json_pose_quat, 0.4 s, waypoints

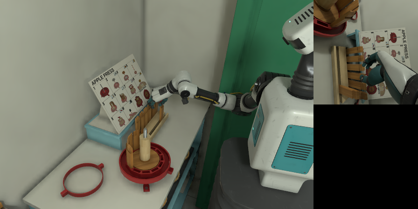R 495 -416 1036, 26 -41 -87, 84 54 0, 26, tips 15 26 124, 24 67 126, 6 67 125, -10 41 66, -21 39 60. Base. Camera 261 614 1727, 18 -82 -55, -97 -24 3
{"arm": {"position": [0.495, -0.416, 1.036], "rotation": [0.220, 0.464, 0.849, -0.121], "gripper": 0.026, "thumb": [0.015, 0.026, 0.124], "index": [0.024, 0.067, 0.126], "middle": [0.006, 0.067, 0.125], "ring": [-0.010, 0.041, 0.066], "little": [-0.021, 0.039, 0.060]}, "base": [0.000, 0.000, 0.000]}

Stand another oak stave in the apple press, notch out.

{"arm": {"position": [0.489, -0.493, 1.016], "rotation": [0.181, 0.678, 0.689, -0.180], "little": [-0.021, 0.038, 0.060]}}
